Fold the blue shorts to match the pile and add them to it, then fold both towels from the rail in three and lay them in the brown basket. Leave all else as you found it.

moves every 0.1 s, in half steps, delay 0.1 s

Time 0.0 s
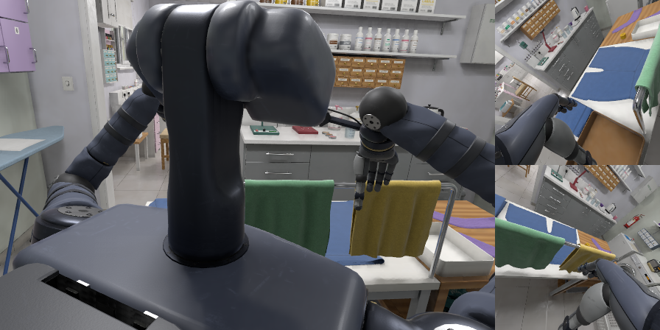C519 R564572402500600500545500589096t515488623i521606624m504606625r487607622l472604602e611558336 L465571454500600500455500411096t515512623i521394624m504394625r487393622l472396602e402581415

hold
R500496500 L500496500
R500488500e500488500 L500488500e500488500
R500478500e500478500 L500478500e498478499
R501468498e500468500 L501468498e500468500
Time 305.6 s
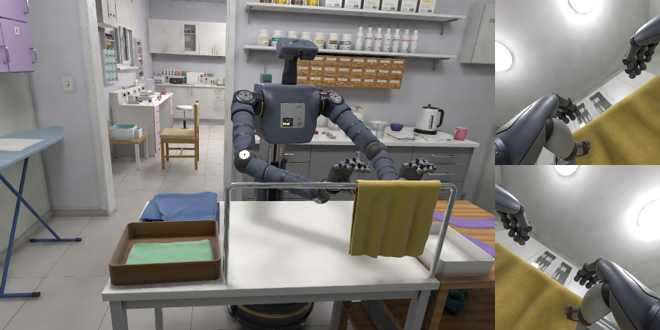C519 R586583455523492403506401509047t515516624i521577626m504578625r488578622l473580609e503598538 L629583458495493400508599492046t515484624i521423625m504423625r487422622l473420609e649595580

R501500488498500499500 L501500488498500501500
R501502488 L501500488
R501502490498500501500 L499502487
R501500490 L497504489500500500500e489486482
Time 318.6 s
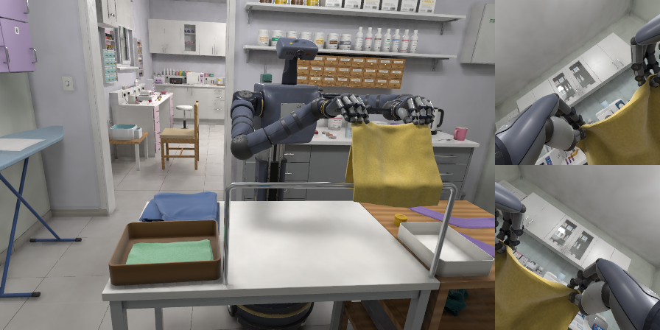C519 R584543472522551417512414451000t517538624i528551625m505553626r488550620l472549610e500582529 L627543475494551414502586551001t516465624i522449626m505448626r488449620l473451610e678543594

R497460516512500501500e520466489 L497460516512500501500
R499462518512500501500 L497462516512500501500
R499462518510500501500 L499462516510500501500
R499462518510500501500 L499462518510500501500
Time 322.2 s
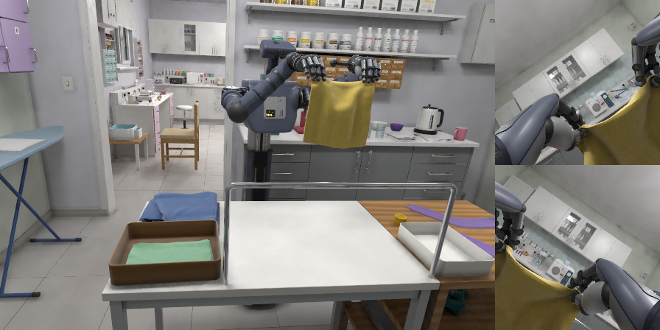C519 R567518540520569431513428432000t516538624i528551625m505553626r488550620l472549610e495557577 L610518543493569428501572569001t516465624i522449626m505448626r488449620l473451610e660512659

hold
hold
hold
hold
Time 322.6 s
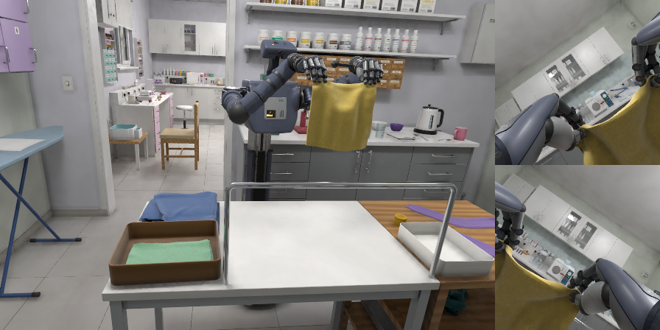C519 R568519538520570431513428431000t516538624i528551625m505553626r488550620l472549610e495557577 L611519541493570429500572570001t516465624i522449626m505448626r488449620l473451610e660512659

hold
hold
hold
hold
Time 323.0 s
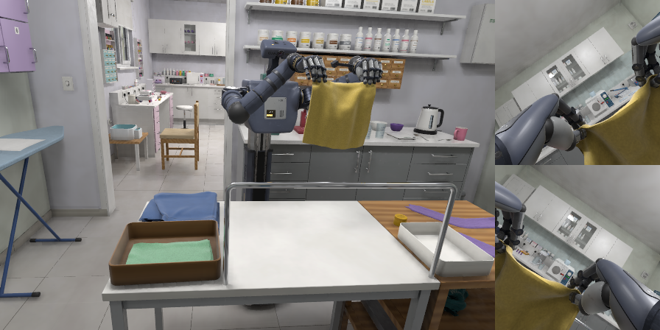C519 R568519538520570431513428431000t516538624i528551625m505553626r488550620l472549610e495557577 L611519541493570429500572570001t516465624i522449626m505448626r488449620l473451610e660512659

R498502501 L498502501
R495508496e488496499 L497508497
R494516492502500501500e480502498 L494514492
R493518490e484510499 L493518490502500501500
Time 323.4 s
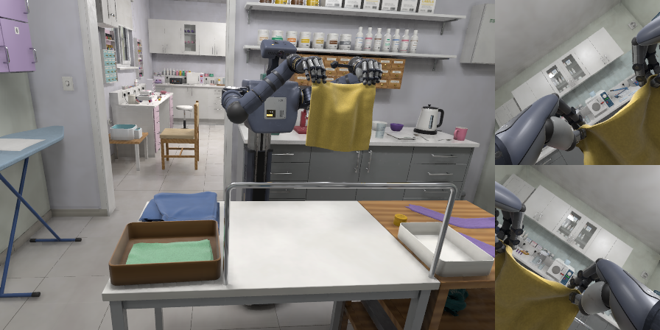C519 R567520537520570431513428432000t516538624i528551625m505553626r488550620l472549610e494557577 L611520541493570429500572570001t516465624i522449626m505448626r488449620l473451610e660513658

R493522488e485514500 L493522490
R491524487502500501500 L493526490502500501500
R489528487 L491528487502500499500
R488532484504500501500 L490532485504500499500
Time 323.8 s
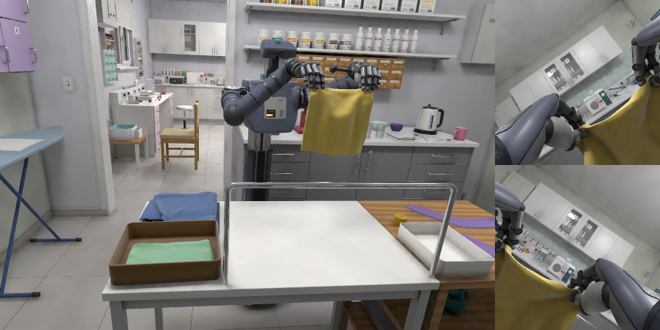C519 R565525535520571432513429430000t516538624i528551625m505553626r488550620l472549610e490559577 L609525538493571429500571571001t516465624i522449626m505448626r488449620l473451610e660515656

R487538480 L489536482
R486542477504500499500 L487540480502500501500
R488542478 L488544478504500501500
R488544478504500501500 L488546478504500501500e489514474
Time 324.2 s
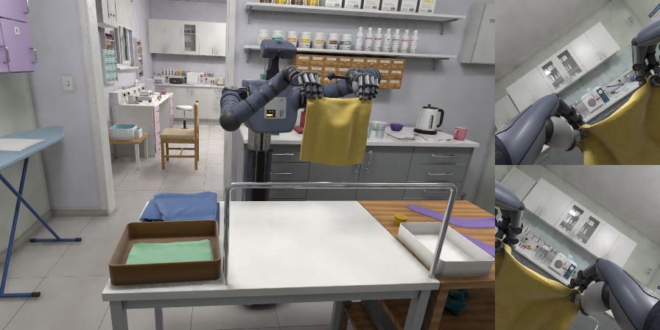C519 R563534530520572434513431429000t516538624i528551625m505553626r488550620l472549610e486565578 L606534534493572431500569573001t516465624i522449626m505448626r488449620l473451610e659518651

R488546478 L488546478504500501500
R486546477504500501500 L488546478
R486546475e475522507 L490544478502500501500
R490546476504498499500e475520507 L490546478504500499500
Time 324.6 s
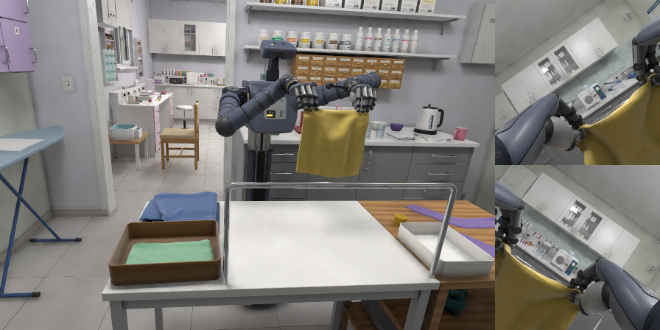C519 R560544525519574436514433427000t516538624i528551625m505553626r488550620l472549610e482572579 L604544529492574433500567574001t516465624i522449626m505448626r488449620l473451610e657522645

R490546476 L490548478504500499500
R490548478504500501500 L492546477504500501500
R490546476504500501500 L492546477504500501500
R490546476504500501500 L494546477504498501500e486518475
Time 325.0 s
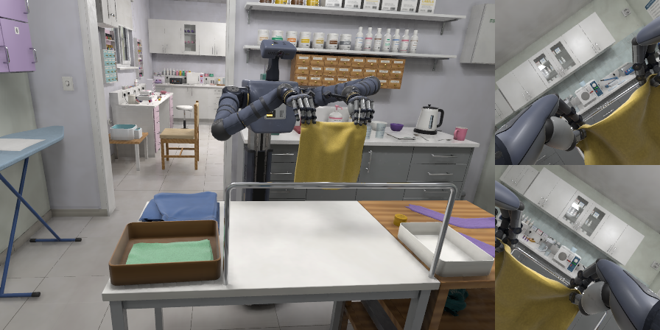C519 R558555520520576438514435425000t516538624i528551625m505553626r488550620l472549610e477577581 L602555524492576436500565576001t516465624i522449626m505449626r488449620l473451610e654527639

R491548474504500499500 L493548475504500501500
R491548472504500499500 L493546473504500499500
R492548471506500502500 L492548471506500500500
R492546469506500502500 L492546469
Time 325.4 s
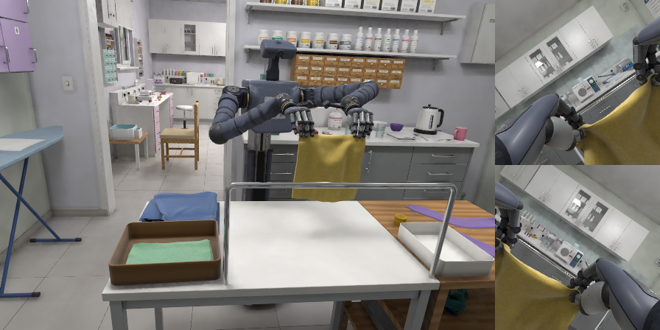C519 R556565514520578441514438423000t516538624i528551625m505553626r488550620l472549610e475581583 L600565518492578438500562579001t516465624i522449626m505449626r488449620l473451610e651532633

R492548471506500500500 L494548471504500501500
R492546471504500499500e493510504 L494548471506500502500e476518474
R493546473504500501500e493508504 L495546474506500502500e476516476
R494548477504500501500e496510505 L494546477504500499500e478520477
